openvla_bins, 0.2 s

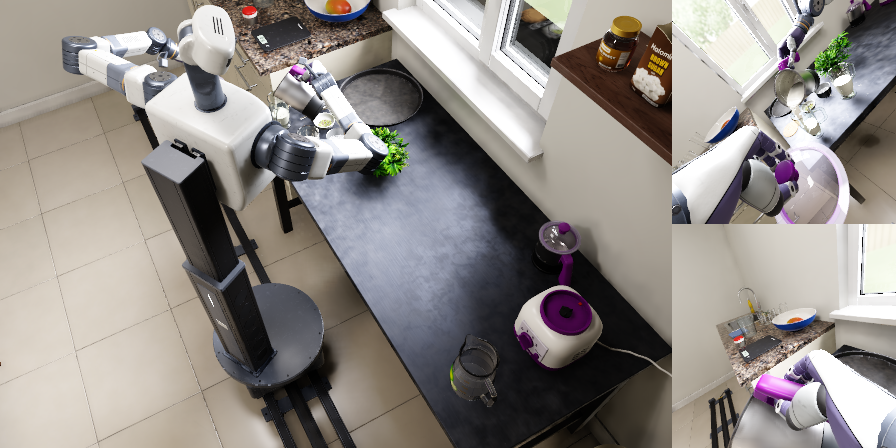R -125 -527 2014, -65 5 76, 45 -79 43, 0, tips 15 39 122, 21 53 124, 5 45 120, -11 47 118, -26 48 107. L -485 -539 2085, 20 55 81, -95 30 4, 12, tips 16 -26 123, 24 -58 128, 3 -49 124, -12 -47 122, -28 -49 109. Base. Camera 2359, -5 -59 -80

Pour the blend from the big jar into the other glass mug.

127 128 128 128 130 127 0 128 128 128 128 128 128 128 128 128 128 128 128 128 128 128 128 128 128 128 128 128 0 128 128 128 128 128 128 128 128 128 128 128 128 128 128 128 128 128 128
